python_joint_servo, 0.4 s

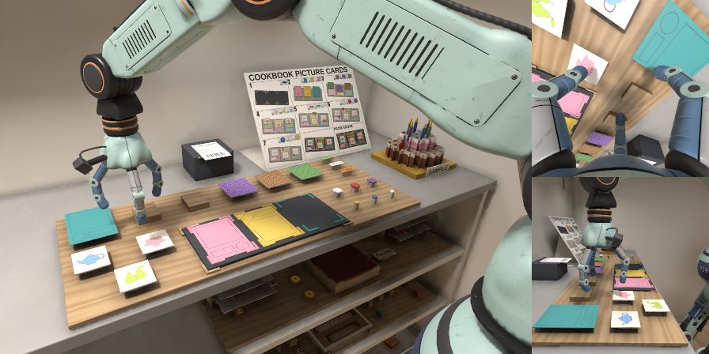R joints -15 51 63 -2 59 31, 607 161 89, -1 -1 -100, 97 -26 -1, 102, tips 0 -59 146, 51 30 146, -51 30 147. Torso joints 280. Base. Camera -17 427 460, 63 -65 -44, -71 -70 2
arm.servo_j([-0.254, 0.894, 1.097, -0.043, 1.034, 0.535])
arm.gripper.move(0.102)
arm.move_thumb(0.000, -0.059, 0.146)
arm.move_index(0.051, 0.030, 0.146)
arm.move_middle(-0.051, 0.030, 0.147)
torso.move(0.280)
base.move(0.000, 0.000, 0.000)

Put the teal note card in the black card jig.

arm.servo_j([-0.275, 1.043, 0.830, -0.042, 1.142, 0.550])
arm.gripper.move(0.103)
arm.move_index(0.051, 0.029, 0.146)
arm.move_middle(-0.052, 0.030, 0.146)
